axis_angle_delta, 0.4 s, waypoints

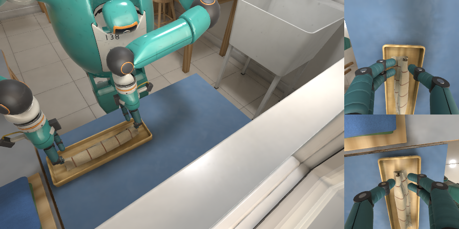R 380 -351 72, 5 0 -100, -100 5 -5, 24, tips 0 -22 146, 12 20 146, -12 20 147. L 385 -109 71, 5 0 -100, 100 -3 5, 25, tips 0 22 146, 12 -20 147, -12 -20 147. Base. Camera 775 -249 615, -49 38 -78, 57 82 5

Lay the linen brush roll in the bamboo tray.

right position: -1.3 -2.3 4.9; rotation: 0.10 0.81 0.58 3.2; gripper: 3.9; thumb: 0.0 -0.7 0.0; index: 0.0 0.8 0.0; middle: 0.0 0.8 0.0
left position: -0.9 5.9 3.9; rotation: 0.04 0.75 0.66 2.8; gripper: 3.9; thumb: 0.0 0.7 0.0; index: 0.0 -0.8 0.0; middle: 0.0 -0.8 0.0
